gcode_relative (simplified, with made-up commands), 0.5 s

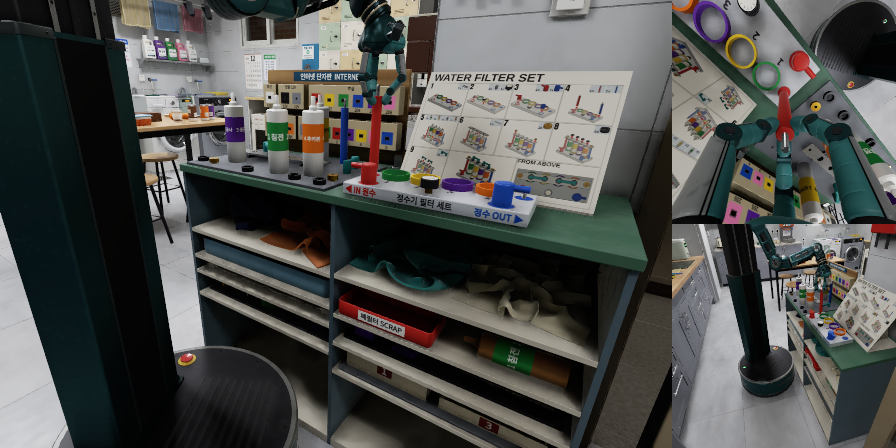R 418 242 962, 0 -1 -100, -97 24 0, 15, tips 0 -15 152, 15 9 152, -14 8 151. Base. Camera 384 -621 983, -6 94 -35, 100 7 2

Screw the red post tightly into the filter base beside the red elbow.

G91 G1 X0.3 Y-0.3 Z-11.5 A0.0 B0.0 C0.0 S0.3
